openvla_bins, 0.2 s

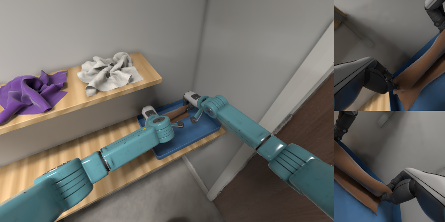R 99 -23 762, -11 39 91, -44 -84 31, 0, tips 15 35 126, 22 51 126, 4 49 127. L -81 45 697, -17 41 90, 44 84 -30, 0, tips 16 -36 125, 22 -51 126, 4 -49 126. Base. Camera 612, 0 -68 -74

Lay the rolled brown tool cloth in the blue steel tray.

125 126 135 128 128 128 0 128 128 128 128 128 128 128 128 128 125 126 135 130 128 128 0 128 128 128 128 128 128 128 128 128 128 128 128
